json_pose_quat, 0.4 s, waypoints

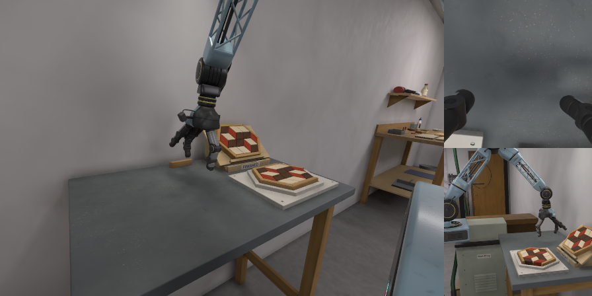R 710 -82 89, 8 7 -99, 100 -1 8, 101, tips 0 -63 176, 30 125 157, 0 61 178, -30 125 157. Base. Camera 183 343 295, 68 -69 -24, -70 -71 7
{"arm": {"position": [0.710, -0.082, 0.089], "rotation": [0.005, 0.708, 0.704, 0.054], "gripper": 0.101, "thumb": [0.000, -0.063, 0.176], "index": [0.030, 0.125, 0.157], "middle": [0.000, 0.061, 0.178], "ring": [-0.030, 0.125, 0.157]}, "base": [0.000, 0.000, 0.000]}

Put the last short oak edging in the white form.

{"arm": {"position": [0.762, -0.096, 0.089], "rotation": [0.060, 0.524, 0.848, 0.058], "gripper": 0.118, "thumb": [0.000, -0.072, 0.176], "index": [0.030, 0.126, 0.156], "middle": [0.000, 0.070, 0.178]}}
